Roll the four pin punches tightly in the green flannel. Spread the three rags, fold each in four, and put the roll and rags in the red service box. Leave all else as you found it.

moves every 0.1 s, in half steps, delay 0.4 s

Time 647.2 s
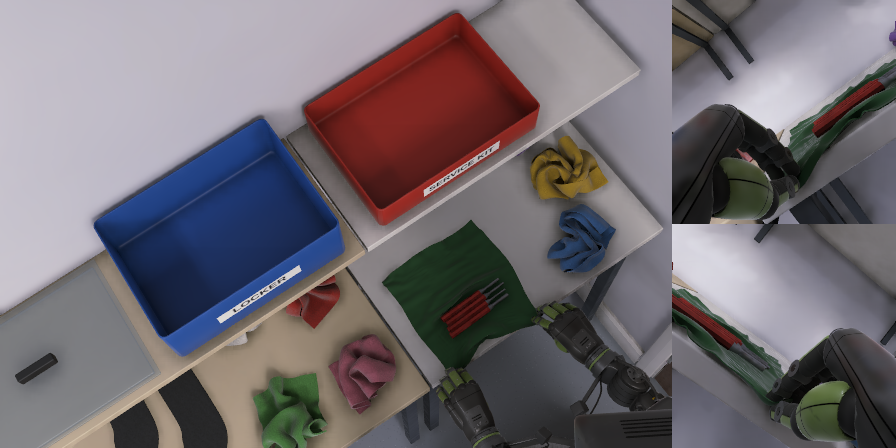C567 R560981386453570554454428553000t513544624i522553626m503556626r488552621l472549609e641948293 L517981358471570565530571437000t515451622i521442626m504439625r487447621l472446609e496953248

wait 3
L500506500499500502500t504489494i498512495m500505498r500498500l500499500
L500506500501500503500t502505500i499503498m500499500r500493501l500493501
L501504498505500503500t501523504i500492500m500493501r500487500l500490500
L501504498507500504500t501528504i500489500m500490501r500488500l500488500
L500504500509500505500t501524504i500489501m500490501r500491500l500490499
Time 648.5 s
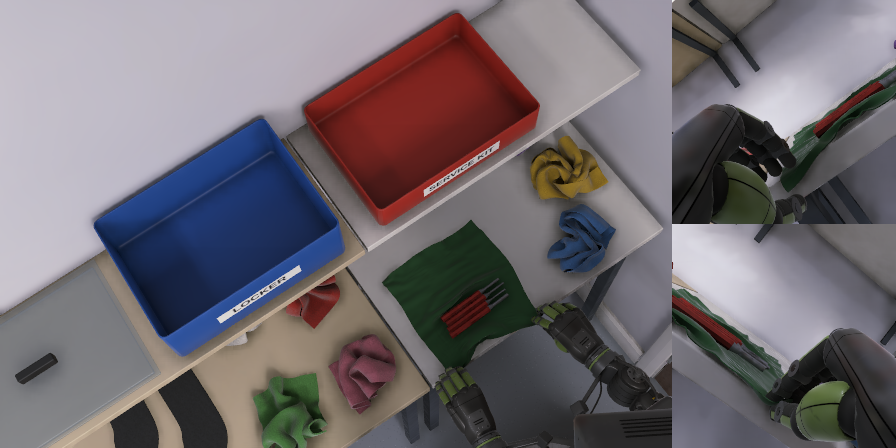C567 R560981386453570554454428553000t513544624i522553626m503556626r488552621l472549609e641948293 L518981358468565569527576441028t515473624i521431625m504430625r487431622l472429609e496953248

L501506503507500504500
L499502502505500503500
L499500502
hold
hold
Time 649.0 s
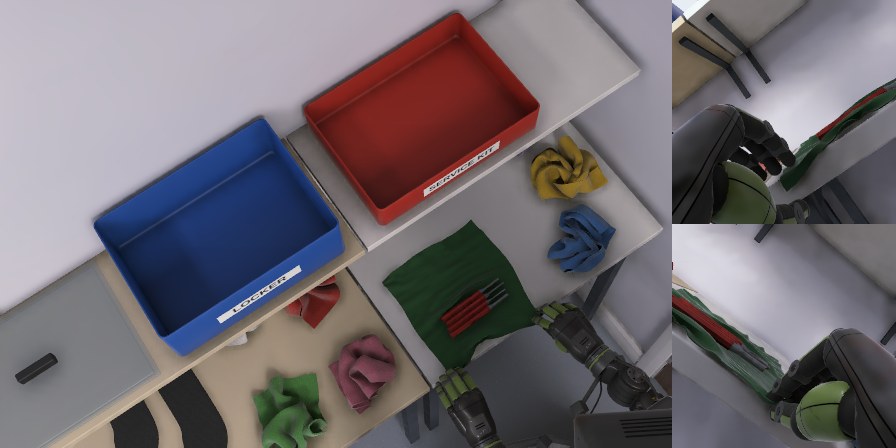C567 R560981386453570554454428553000t513544624i522553626m503556626r488552621l472549609e641948293 L517982358465557574524582448031t515476625i521430626m504430625r487430622l472428609e497954249

hold
L498500503
L497500505
L495500509
L496500511501500498500
L496500511
L494500510
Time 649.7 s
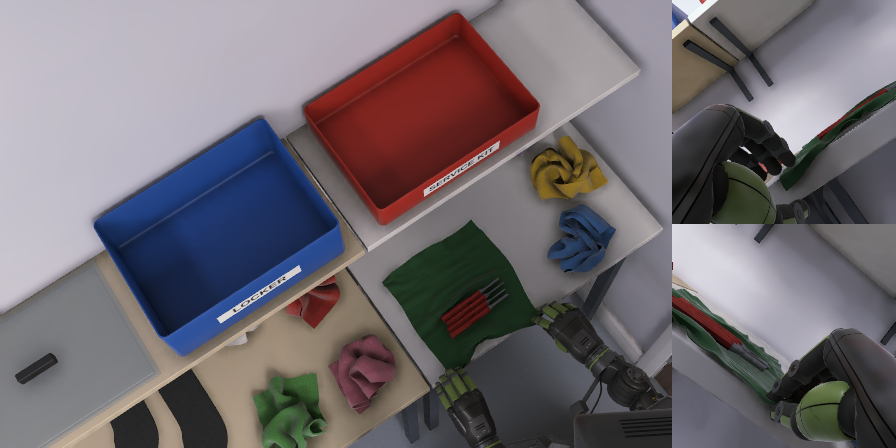C567 R560981386453570554454428553000t513544624i522553626m503556626r488552621l472549609e641948293 L517982358465555576523583450031t515476625i521430626m504430625r487430622l472428609e497954250

L495500509
L497500505
L498500503
hold
hold
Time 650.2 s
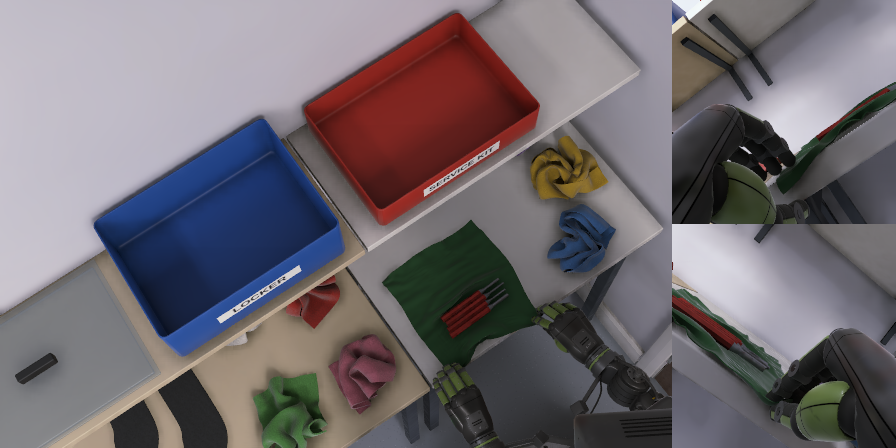C567 R560981386453570554454428553000t513544624i522553626m503556626r488552621l472549609e641948293 L516983360465555576523584450031t515476625i521430626m504430625r487430622l472428609e497954251

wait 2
L498500503
hold
L497500505
hold
L498500503
L500500504
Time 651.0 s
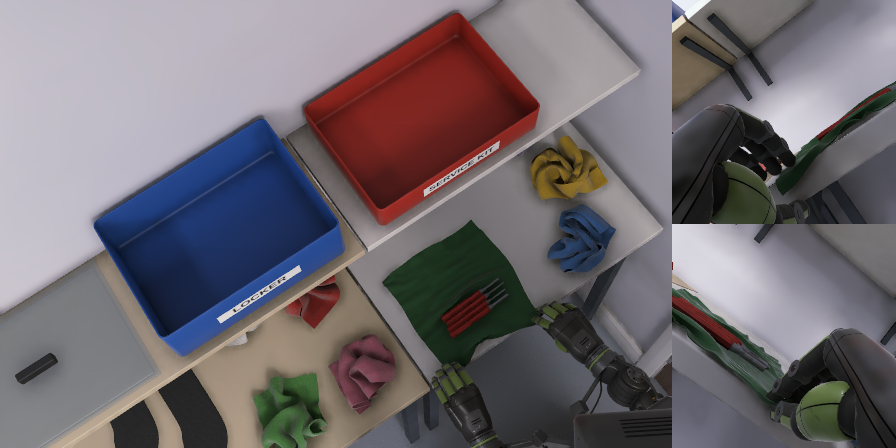C567 R560981386453570554454428553000t513544624i522553626m503556626r488552621l472549609e641948293 L516983361465555576523584450031t515476625i521430626m504430625r487430622l472428609e497954252

hold
hold
hold
L499498502
L499496502
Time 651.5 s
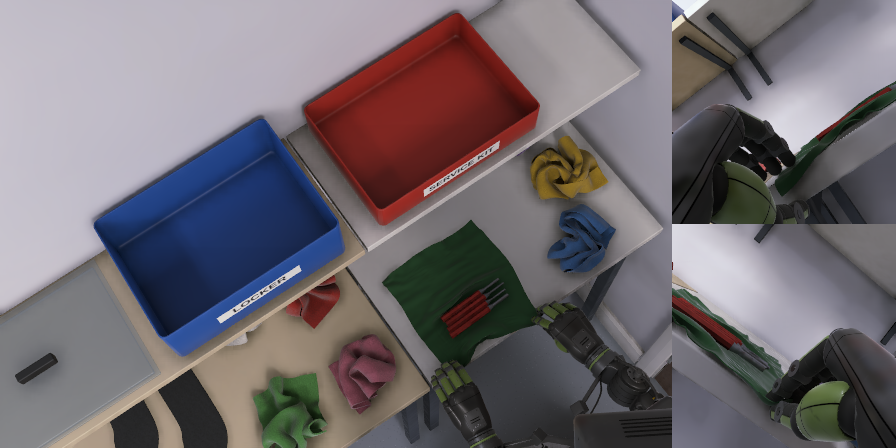C567 R560981386453570554454428553000t513544624i522553626m503556626r488552621l472549609e641948293 L515983361465555576523584450031t515476625i521430626m504430625r487430622l472428609e496954252

L499494502
L499492502
L499490502
L499490502
L501490503
L501490503
L499490502
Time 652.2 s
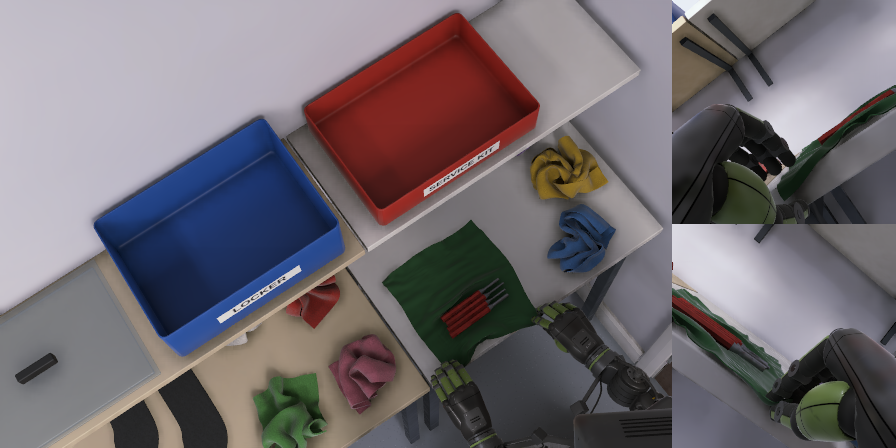C567 R560981386453570554454428553000t513544624i522553626m503556626r488552621l472549609e641948293 L515981361465555576523584450031t515476625i521430626m504430625r487430622l472428609e496954252

L499492502
L499494502
L499494502
hold
hold
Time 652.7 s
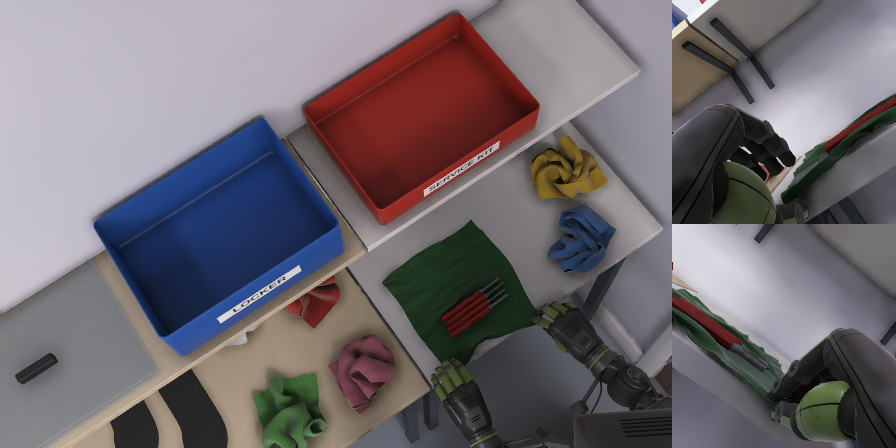C567 R560981386453570554454428553000t513544624i522553626m503556626r488552621l472549609e641948293 L515978361465555576523584450031t515476625i521430626m504430625r487430622l472428609e496954251

hold
L502502501t500493500i500505500m500504501r500506500l500506500
hold
L500504500t500493500i500506500m500505500r500506500
L500504500t500495500i500506500m500506500r500506500l500505500
L501504498t500495500i500506500m500506500r500506500l500505500
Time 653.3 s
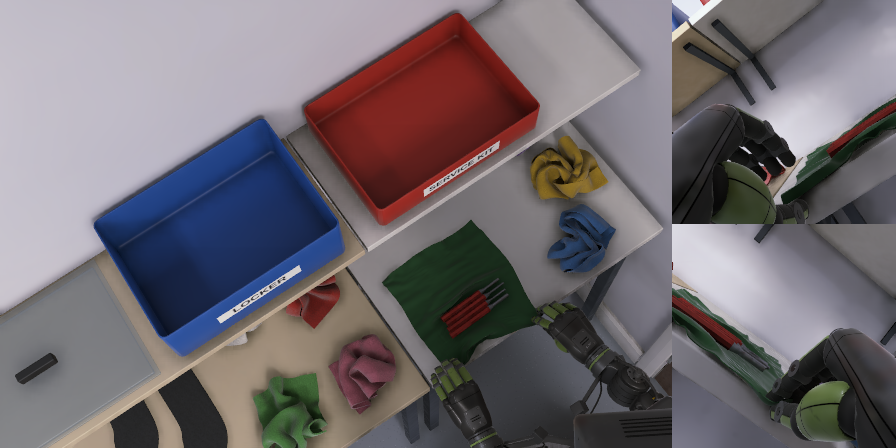C567 R560981386453570554454428553000t513544624i522553626m503556626r488552621l472549609e641948293 L515977361465555576523584450031t515476625i521430626m504430625r487430622l472428609e496953251

L501502498t500495500i500506500m500506500r500506500l500505500
L501504498t500494500i500506500m500506500r500506500l500505500
Lt500494500i500506500m500506500r500506500l500505500
L500504500t500494500i500506500m500506500r500506500l500505500
L500504500t500494499i500507499m500506499r500506499l500505500
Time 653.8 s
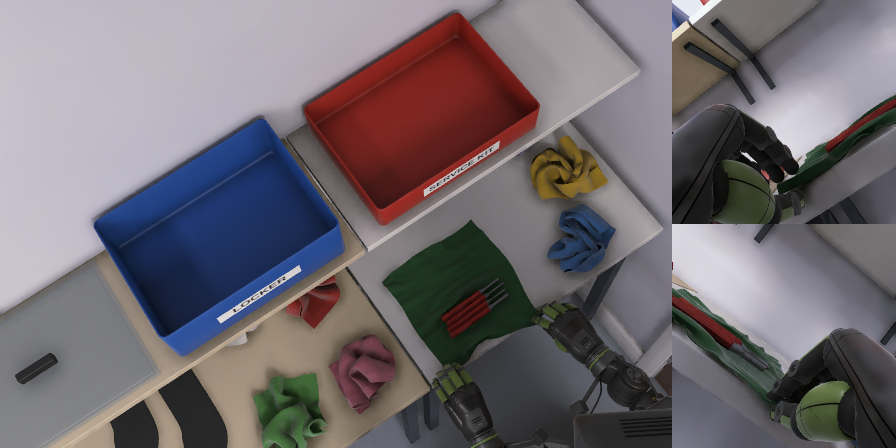C567 R560981386453570554454428553000t513544624i522553626m503556626r488552621l472549609e641948293 L516978360465555576523584450012t515466625i521440626m504439626r487441622l472437609e496953250

Lt500493499i500507498m500506499r500506499l500505500
Li500508498m500506499l500505500
L501500503500500500500t500497499i499503499m500504500l501506500
Lt500489496i498508497m501503498
L499502502t501480493i498512496m501506497
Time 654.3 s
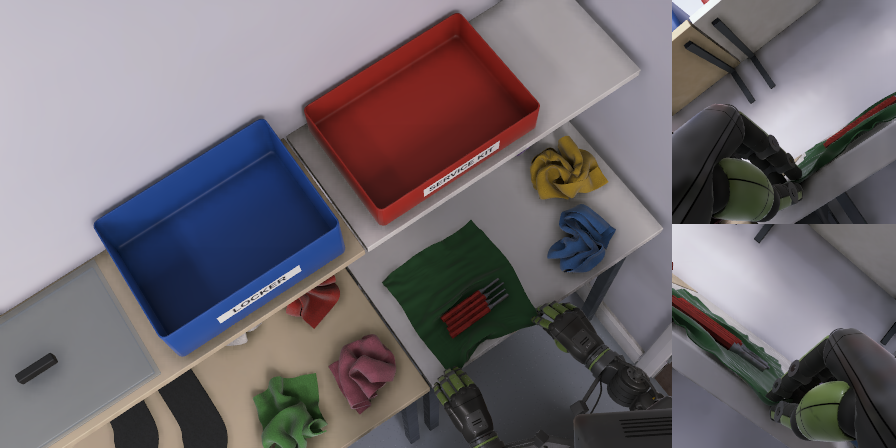C567 R560981386453570554454428553000t513544624i522553626m503556626r488552621l472549609e641948293 L516979360465555576523584450000t515461625i521446626m504446626r487449622l472444609e496953250

Lt502473490i499514495m501507496l500501500
hold
L499502502
hold
hold
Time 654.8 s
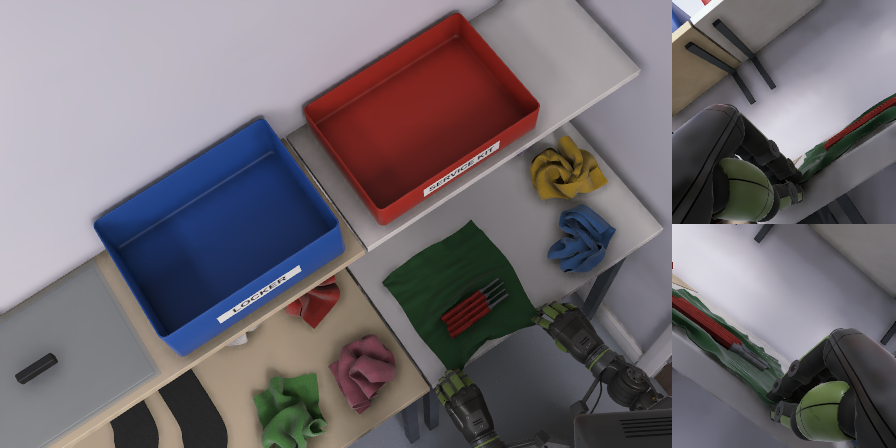C567 R560981386453570554454428553000t513544624i522553626m503556626r488552621l472549609e641948293 L516979360465554576523584451000t515461626i521448626m504450626r487453621l473451609e496954250

hold
R502506505 L498500503
R502502505 L498498503497500498500
R499498506m501494498 L497494505494500499500
R498494508497500498500 L496490507492500498500
R497492510t503509497m501494498 L496490507493500496500
R498490508498502499500t503510497i499491497 L494490506493500496500
R496488507t503512497 L494490506492500498500t502480493i496510496m500506497
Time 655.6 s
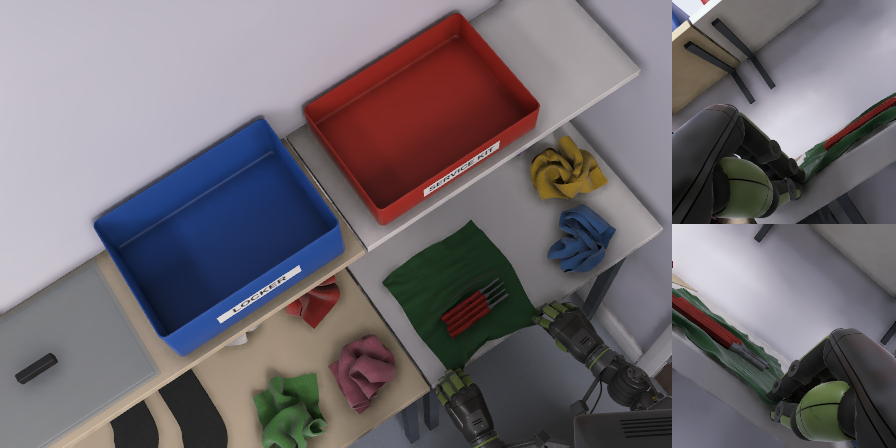C567 R560981386453570554454429553000t513544624i522553626m503556626r488552621l472549609e641948293 L516979360465555576524583450000t515459625i524450626m504449626r487453621l473451609e496954250

R496488507498500499500t503513496i498490496m501494497 L494488506494500499500t501486496i496507498m500505498
R497492505t503514495m501493497r500499500 L497492505495500497500t502485495i497508497
R498494503t503516494i498488495m501492496 L497494505497500498500t503484495i498509497
Rt504517494i499487495m500491496 L499498502498500499500t503486495
Rt504518494i499486495 Lt502488496i499509497m501505498
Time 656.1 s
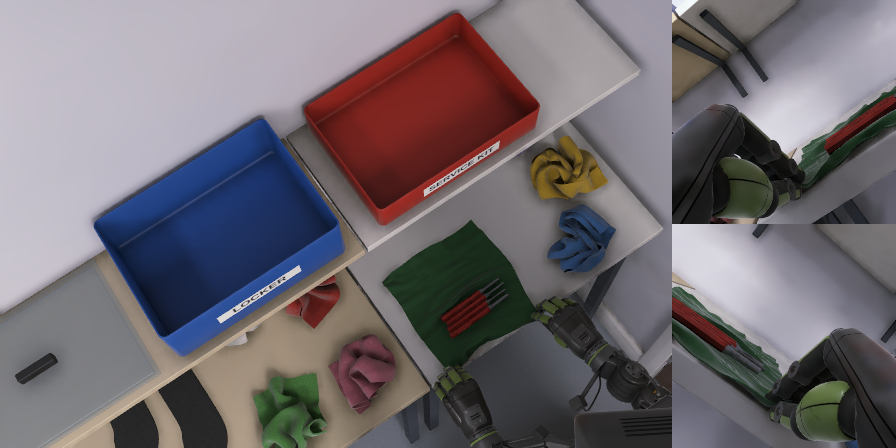C567 R559979388455572553454430555000t513544625i522553626m504555627r488552621l472549609e647949299 L515977361467562571526579444000t514459625i523450626m504449626r487453621l473451609e496953249

Rt504519493i498486495r500499499
Rt503520492i497485494m501492496
Rt504521492i496484494m501494498 L499498502
Rt504522491i496483493 Lt502487496
R498496503499500497500t504523490 L496496503497500498500
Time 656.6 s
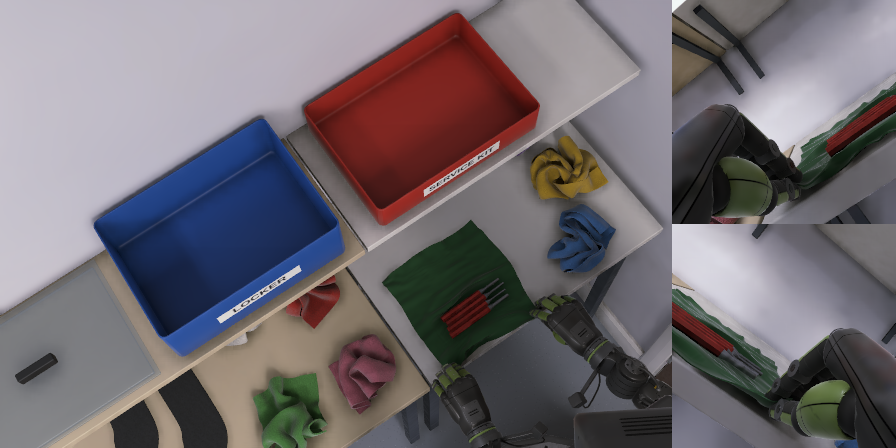C567 R559977389455572552453431555000t513545625i523553626m503555627r488551621l472549609e649949303 L515976361468564570527577442000t513458625i521449626m504449626r487453621l473451609e495953249

R497490505496500495500t505524490i499481493m501494497 L495492504491500495500
R494482510493498496500t507525489m501492496 L493488508485502494500i498508497e487496507
R492480514491496492500t507527489i502480492e547488600 L490482510480502491500e482496513
R491480516486496488500t507528488i502479492e546482615 L488480514477502487500e480496519
R491482516485498487500t507529486i501479491m502492495e531478612 L489480515476504486500
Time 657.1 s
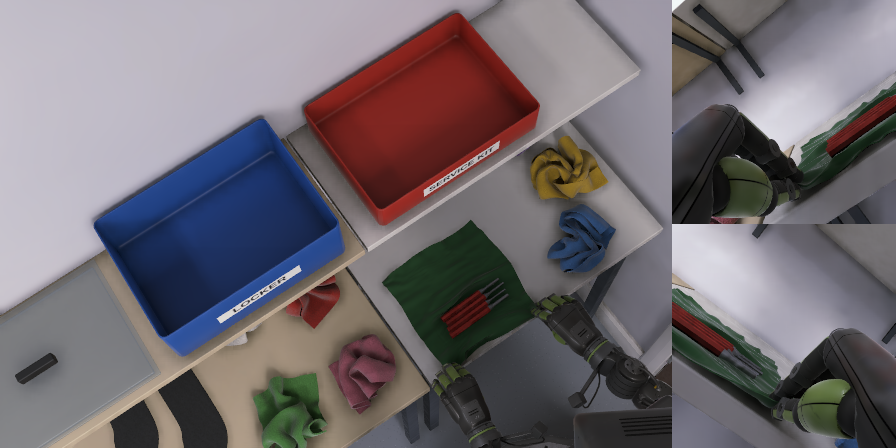C567 R559977389455573552453431555000t511546624i518554626m503551626r488550620l472549609e650949304 L515975362468565569527576441000t514459625i522449626m504449627r487453621l473451609e495953249

R490482517483498486500t506530486i499478491r500499500e516478603 L487482515476504486500
R489482519480496487500t506530486 L487484515476504486500
R488484518480496487500 L487486515476504486500
R487486520478496486500m500492496 L488486518476504486500
R486486522478496486500r500499500 L488488518476504486500
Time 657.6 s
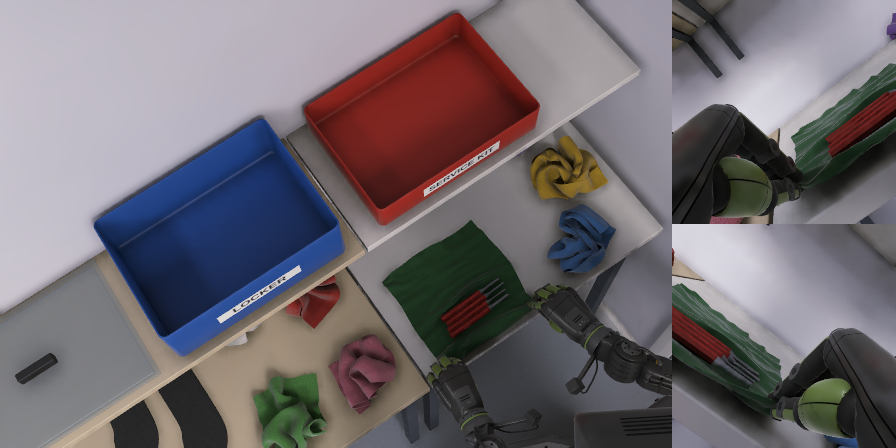C567 R557973392461581543446442561000t512546625i520553627m503550626r488550620l472549609e661945330 L513972364476579556532561428000t513458625i522448626m504449627r487453621l473451609e491952253

R486486522479496484500 L487488520476504486500
R486490522478496483500 L487492520476504486500
R486492522477496485500r500499500 L487494520476504486500
R487492520480496487500 L488494516477502487500
R490494513484496488500 L493494512483502490500
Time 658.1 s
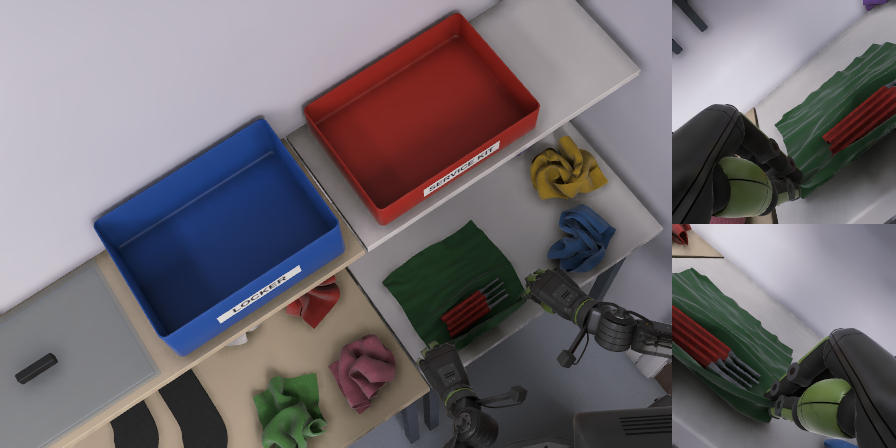C567 R555969397472592525437462568000t514547625i524553626m504549625r488549620l472549609e659939353 L510968368489592537535538415000t513458625i521448626m504448627r487453621l473451609e484949264

R494494506491498492500r500499500 L496494507490502494500
R497496501 L497496501
hold
Rr500499500
hold
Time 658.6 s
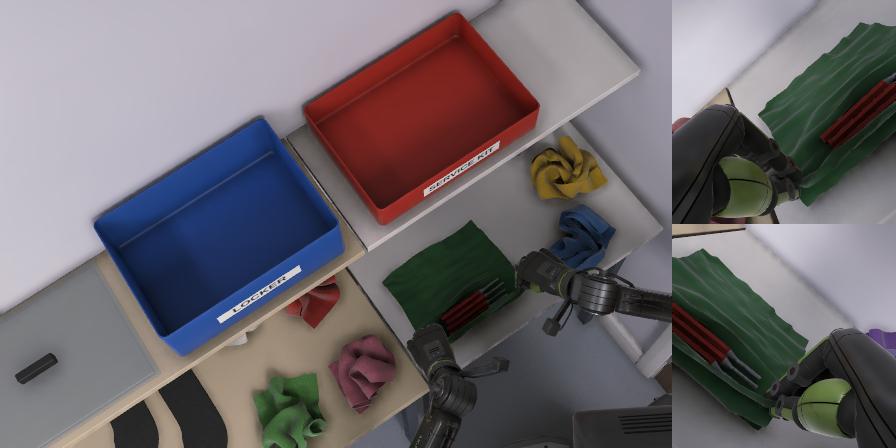C567 R552968402485599506431485570000t514547624i524553626m503549625r488548620l472549609e651936368 L507967373500599517535515408000t513458625i521448626m504448627r487453621l473451609e480946276

hold
Rr500499500
R500496496 L500498496
hold
Rr500499500 L500496496
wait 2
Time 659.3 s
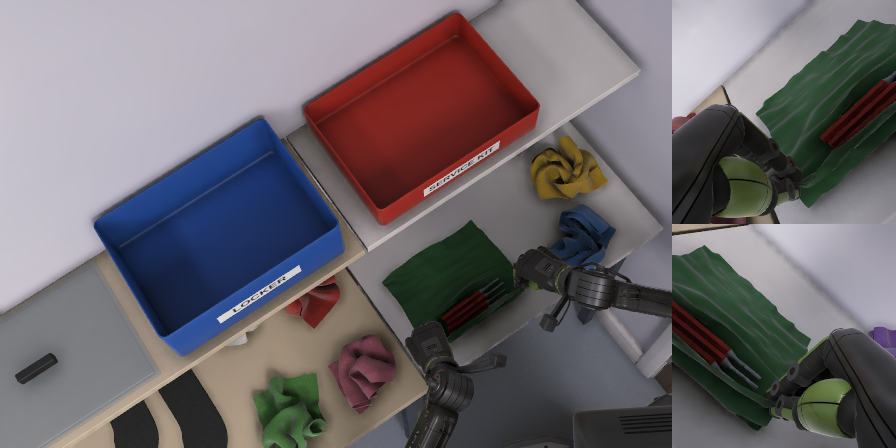C567 R551968403486599505430487570000t514547624i524553626m503549625r488546620l472549609e650935369 L507967373501599515535513407000t513458625i521448626m504448627r487453621l473451609e480945277

Rr500499500
Re495514488
Re486530472
Re480540461
R501498498500500500500e477540460
R501500498e483526470
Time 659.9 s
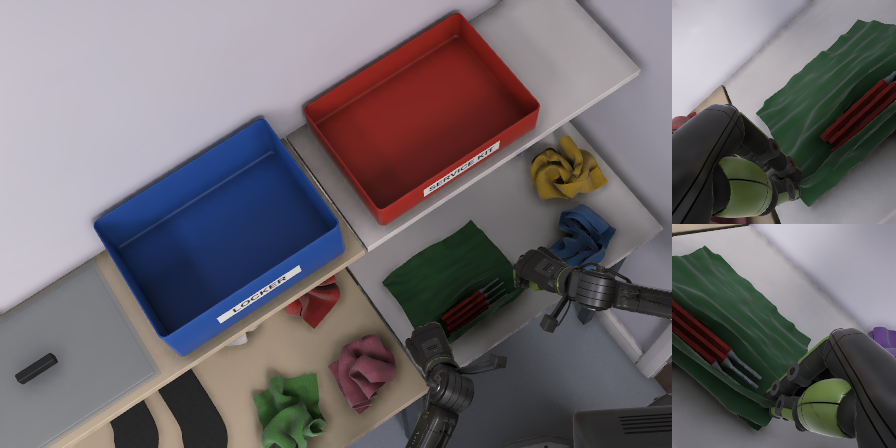C567 R551968402486599505430487570000t514547624i524553626m503549625r488545620l472549609e650935369 L507967373501599515535513407000t513458625i521448626m504448627r487453621l473451609e480945277

Re492510486
hold
hold
hold
R496498503497498498500 L497500501497500496500
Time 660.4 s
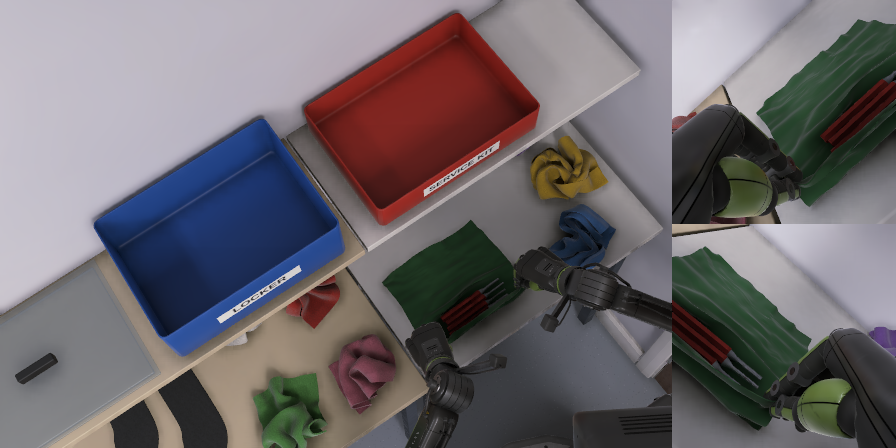C567 R551968402486599505430487570000t514547624i524553626m503549625r488544620l472549609e645944360 L507967372501599515535513407000t513458625i521448626m504448627r487453621l473451609e480945277

R493498508491498495500 L493502508492502493500
R489500515485498489500 L489502515484504491500
R488502518482496488500 L487502520481504489500
R487502520480496487500 L487504520479504488500
R487502520481494485500 L487504520479504488500
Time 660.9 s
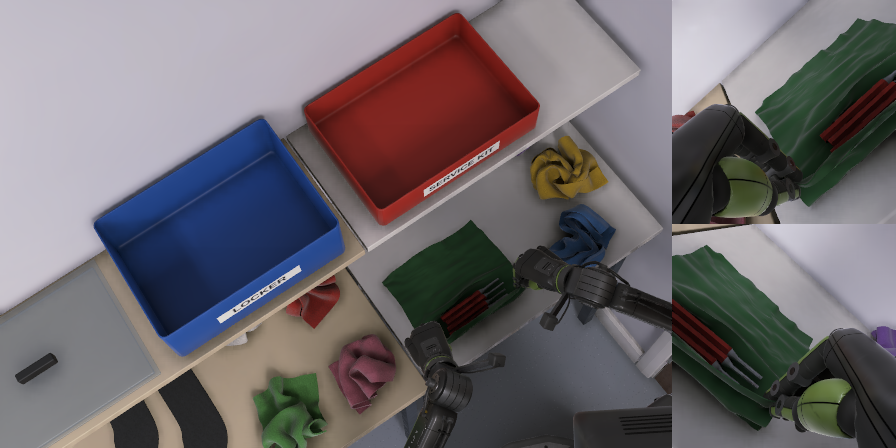C567 R551968403487599503429489570000t514547624i524553626m503549625r488544620l472549609e644944361 L506967373503599513535511407000t513458625i521448626m504448627r487453621l473451609e480945278

R488504518483494486500 L488504518481504489500
R490508517483496486500 L488508516481506489500
R488510516483496486500 L488510516479506488500
R488510516482496488500 L488512516481504489500
R489512515483496486500 L489514515483504490500
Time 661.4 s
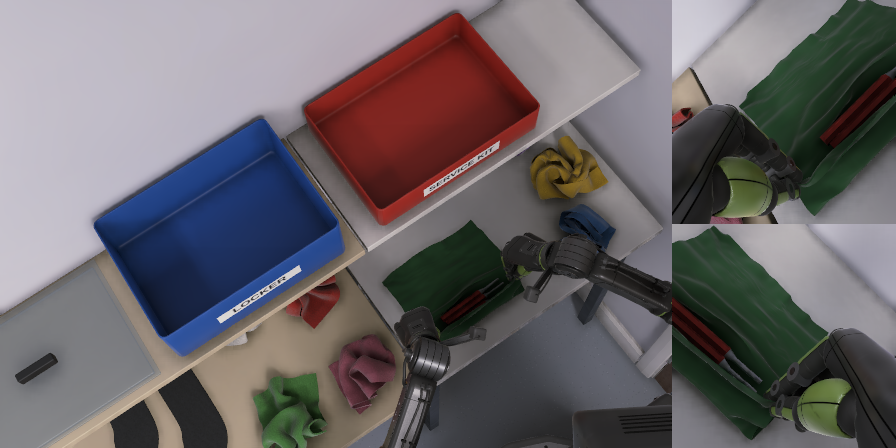C567 R548969408500599485426510567000t514547624i524553626m503549625r488544620l472549609e634941371 L503969378513599494532490406000t513458625i521448626m504448627r487453621l473451609e478941287

R490514513485496487500 L491514511482502492500
R492512509490498490500 L493510508485502494500
R495506504492500493500 L494508506490502497500
R497502501
hold
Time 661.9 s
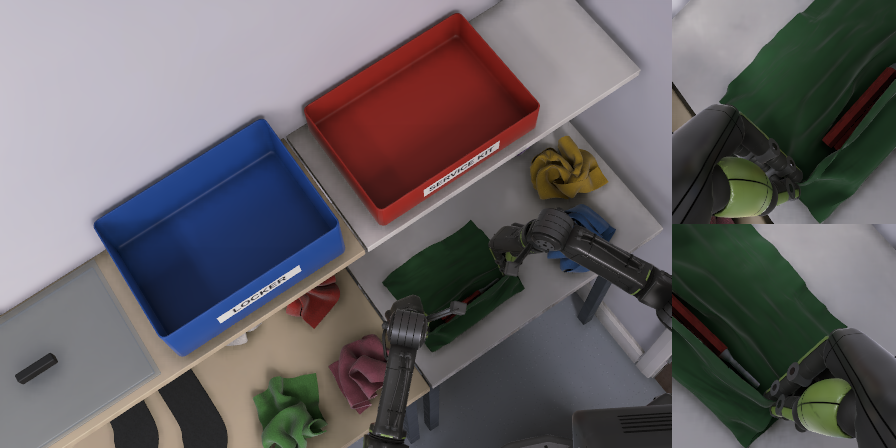C567 R545973412514594469427531560000t514548624i524553626m503549625r488544620l472549609e623938378 L500973382523594475525469408000t513458625i521448626m504448627r487453621l473451609e479937297

L499498497500500500500
hold
hold
hold
R500498500499500497500 L498498499
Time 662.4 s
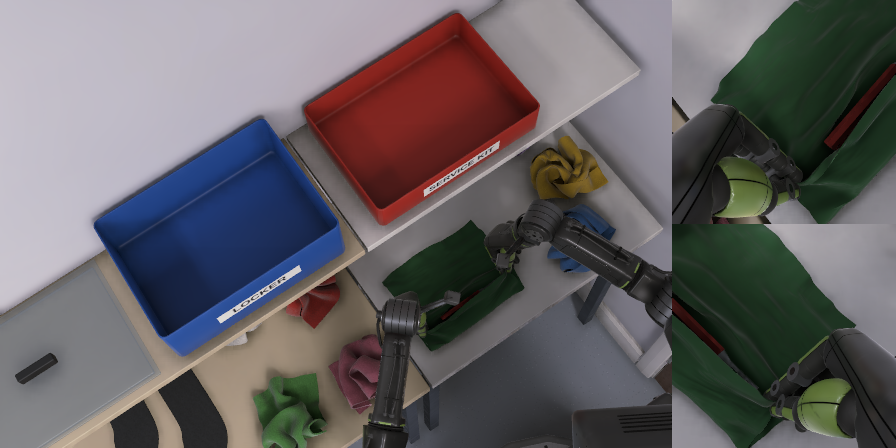C567 R544975413518592464428537558000t514548624i524553626m503549625r488544620l472549609e618936380 L499974383524592469524463410000t513458625i521448626m504448627r487453621l473451609e480935302

R499500502 L497500501498500499500
R498502503499500497500 L496502503497500498500
R500502504497500496500 L495502504496500500500
R500502504497500496500 L495502504496500500500
R497502505497500496500 L495502504496500500500
R497502505497500496500 L494502503496500500500
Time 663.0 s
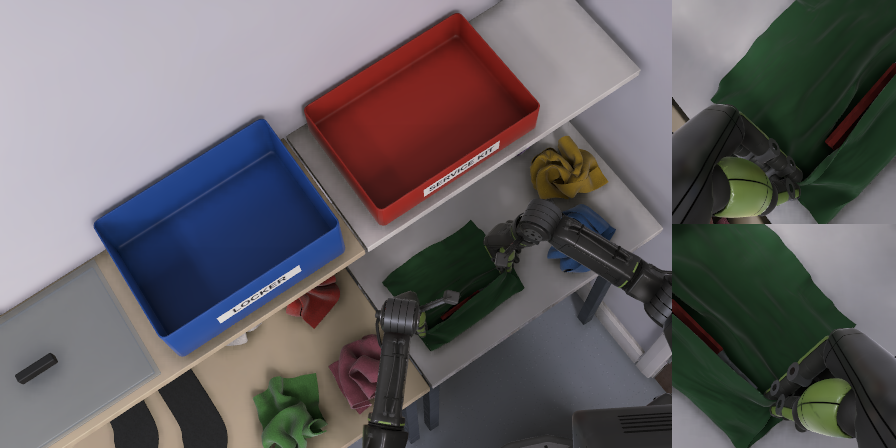C567 R544975414519591464428538558000t514548624i524553626m503549625r488544620l472549609e617936380 L499974384525592468524463410000t513458625i521448626m504448627r487453621l473451609e480935303

R497500505497500496500 L494502503496500500500
R498502503 L495502502497500498500
R499500502499500497500 L496500500
L497498501t503486495i499510496
Lt503483494i499511496m500507496
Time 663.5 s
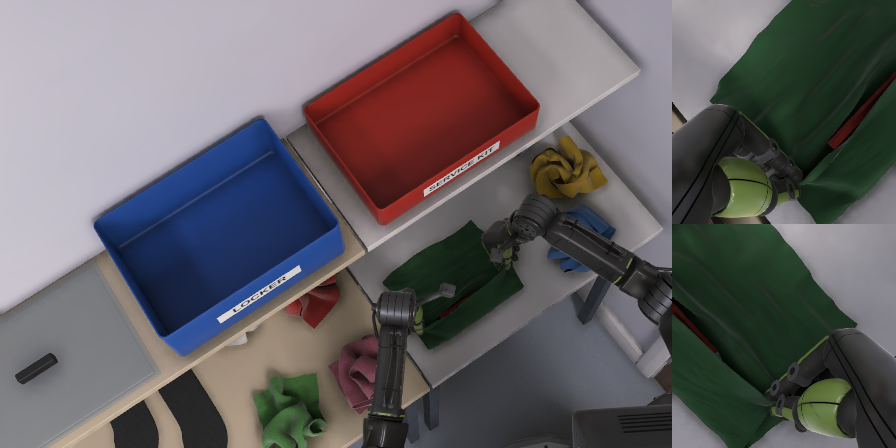C567 R544976415522589461430542557000t514548624i524553626m503549625r488544620l472549609e614935382 L498976385526590464523458412000t513458625i521448626m504448627r487453621l473451609e481933306

Lt503481493i498512495
Lt502484494i498511496
Lt502487496i498509497m501506497
R501498498502500501500t503518492i496486494m501498498r500504500l500503500 Lt502492497i500505498m501502497r500497501l499496500
Rt502500498i497500499m500506500r500508500l500507500 Lt502502499i500497500m501496499r500491501l499493500
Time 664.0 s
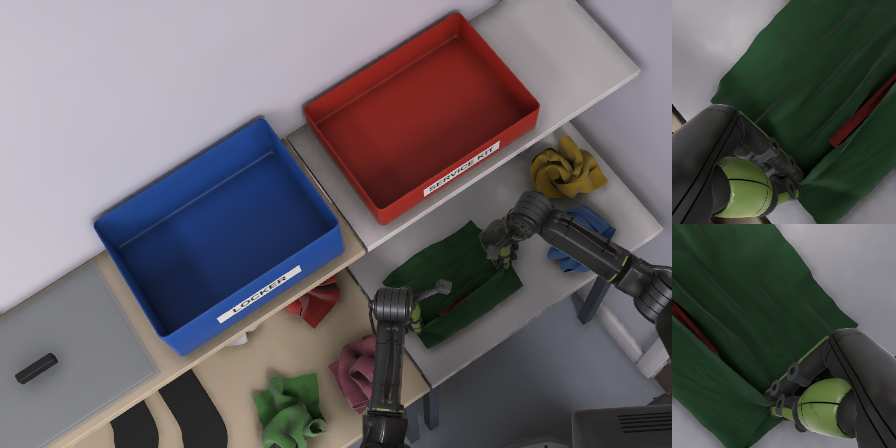C567 R543977416524589460430544557000t514548624i524553626m503549625r488544620l472549609e612934382 L497976386526589462523456413000t514458625i522448626m504448627r487453621l473451609e481932307

R501496498502500501500t501487500i498509500m500509501r499516501l500512500 L499498497502500501500t502508499i500489501m500491499r500490500l499486501
R501496498503500502500t502483500i498509499m500509500r500513501 L501496498503500502500t502508499i499492499m500491499r501492500l500491500
R499496497503500504500t502482501i498507498m500507500r500510501l500507500 Lt502507499i500489498r500493500l500493500
Rt501492501i499503499l501504500 L504496497503500502500t500504500i500494498m500497500r500495500l501497499
R499496497501500503500t500498501i499500500 Lt500501500i500496500
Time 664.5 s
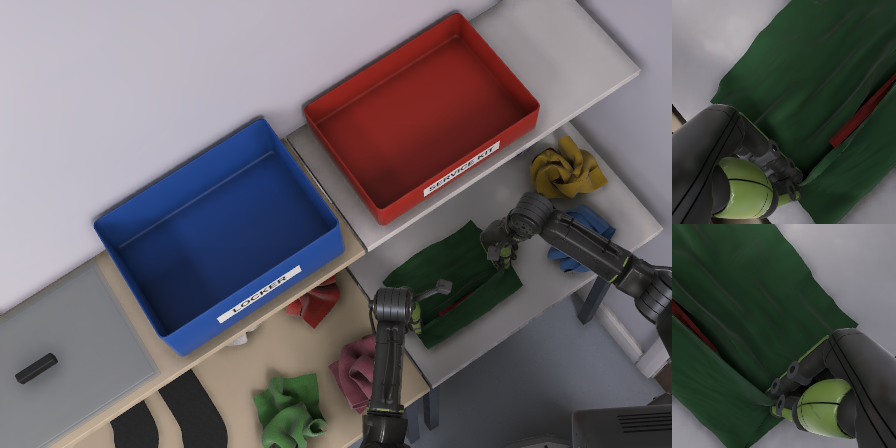C567 R544977416524589461430544557000t513548624i523554627m504552625r488547620l472552609e613934382 L497976386526589462523456413000t513460625i521449626m504447626r487450622l472448609e481932307

R499496497t500502500i500499500
R499496497502500501500 Li500501500m500501500
hold
hold
R498498499502500501500 L499496502502500501500
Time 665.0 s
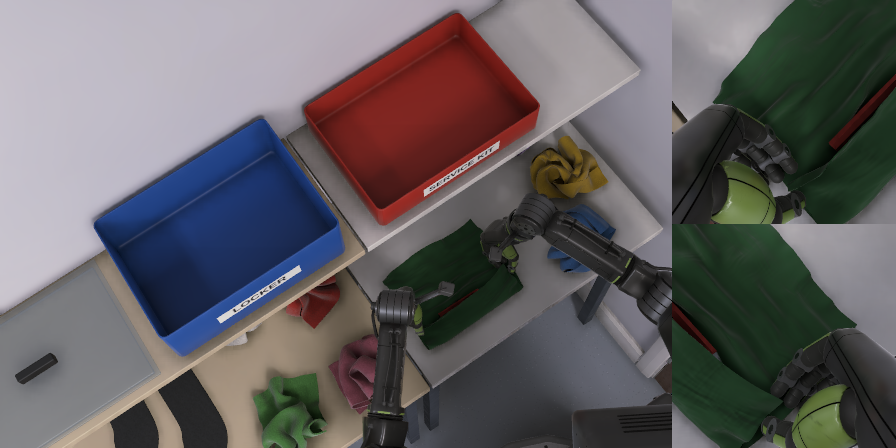C567 R543977416522590462429541558016t515531625i521562625m503561625r488562621l473563609e614935382 L497976386525590465524459412016t515468624i521438625m504438625r488439621l472437609e481933306

R496498503503500502500 L497496505505498503500
R494498506507500504500 L495496509507498504500
R491496509509500505500 L495498509509500505500
R491496509509502505500 L494498510510500506500
R490496510509502508500 L494498510510498506500e494498499
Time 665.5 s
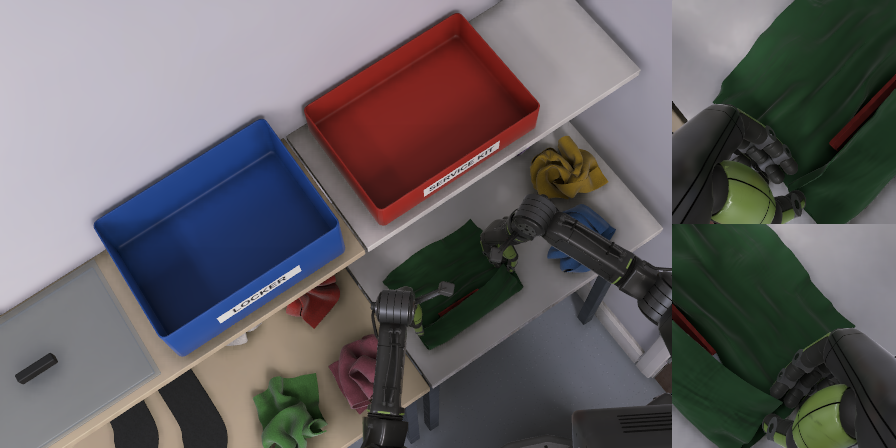C567 R543976416521590463429540558014t515533624i521561625m503561625r488562622l473564609e614935381 L497976386525590465524459412014t515468624i521439625m504439625r488438621l473437609e481933306

R491496509509500508500 L493496512509498505500
R490494510510500506500 L490494513510498506500
R488492514510502506500 L491492516512498507500
R486488517514504508500 L490488517514498508500
R486480522518506508500 L486480522515496511500
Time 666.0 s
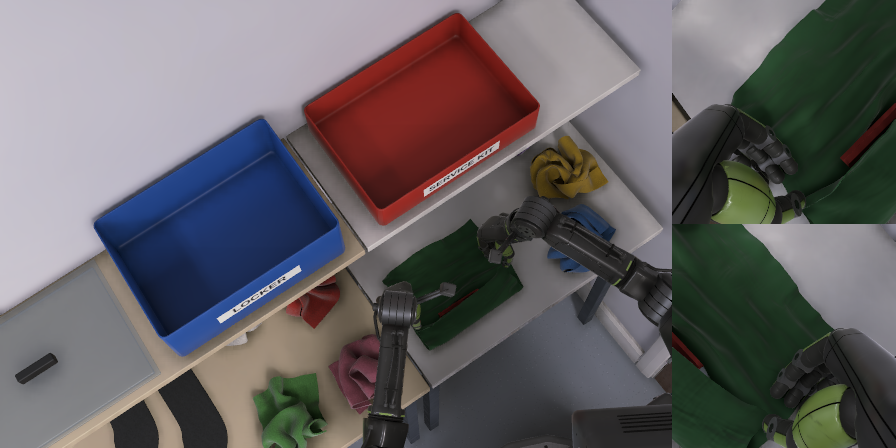C567 R541976419516594470428532561014t515533624i521561625m503561625r488562622l473564609e615936381 L496976390521594473527468409014t515468624i521439625m504439625r488438621l473437609e481933305

R484474525520506509500 L484476525517492514500
R483476522518506508500 L485476523515494513500
R486480517515506506500 L488480518512496511500
R493488508 L492488509
hold
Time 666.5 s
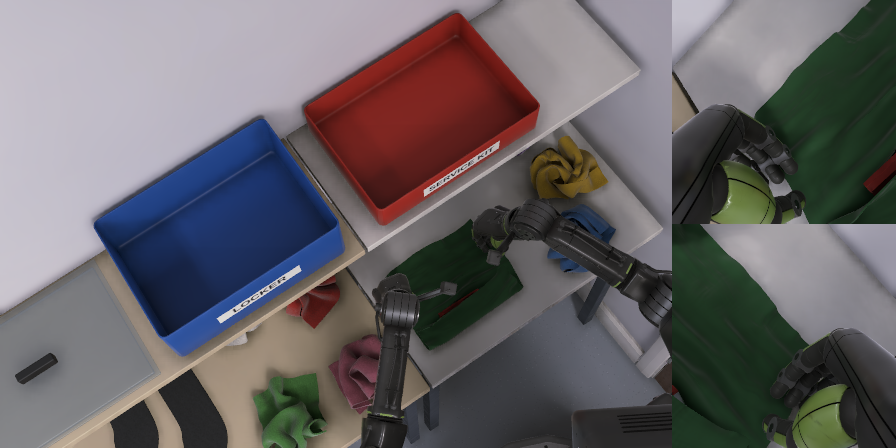C567 R537974425509598481428519566014t515533624i521561625m503561625r488562622l473564609e615936381 L492973396514598484531480407014t515468624i521439625m504439625r488438621l473437609e480932305

L498498499500498500500
R501498498
hold
R500498500502500501500t500494500i500506500m501506500r500506500l500506500 Lt500506500i500494500m500493500r500494500l500493500
R495500504503502502500 L498500503502500501500
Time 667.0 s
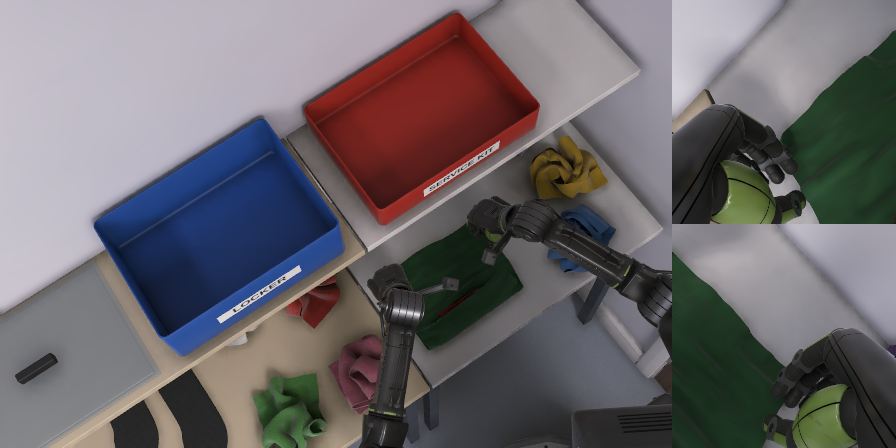C567 R534971429504600491430509570014t515533624i521561625m503561625r488562622l473564609e614936381 L489970401507600493535491407014t515468624i521439625m504439625r488438621l473437609e480932306

R491504509505504503500 L496504511504498505500
R485508515507506504500m500502500 L493508521505496507500r500498500
R481512522508508502500 L490510526505494507500
R482512520508506502500 L491512525506494506500
R488512514507504504500 L494512519506496506500
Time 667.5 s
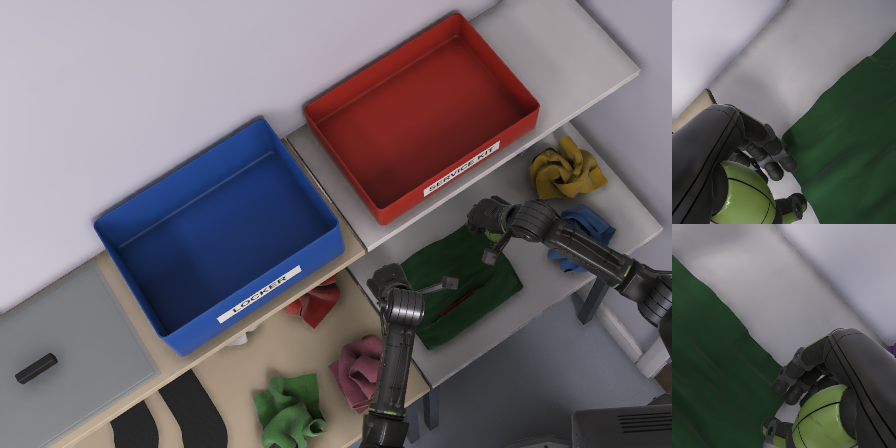C567 R533971430503600492430508571022t515529624i521565625m504565625r488566622l473568609e614936381 L489970401507600494536492407022t515472624i521435625m504434625r487434621l473432609e480932306

R493510508505504503500 L495510513504496505500
R495510504 L496508507
R497510501 L498508503502498501500
R498508499502500501500 L499510502
R499508497 L501508498
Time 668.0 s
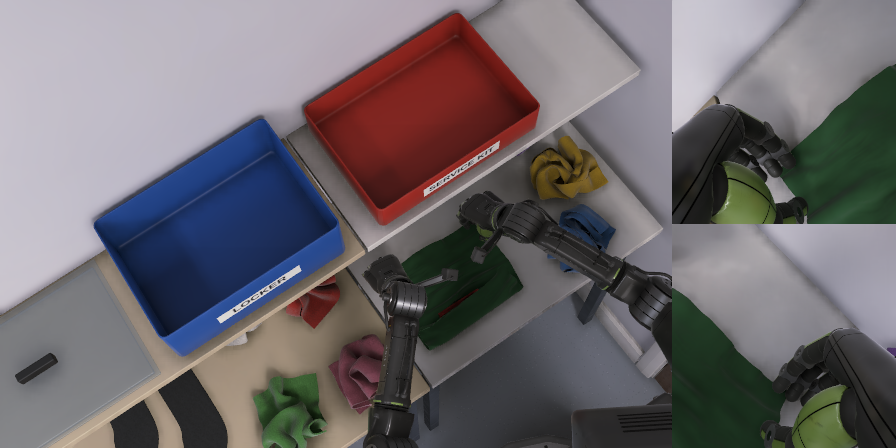C567 R529974435501600498433502575025t515527624i521567625m504567625r488568622l473569609e610937380 L486973408501600498540498409026t515474624i521433625m504432625r487432622l473430609e484931310

R499504497 L501504498
R501500498
R501498498
hold
hold
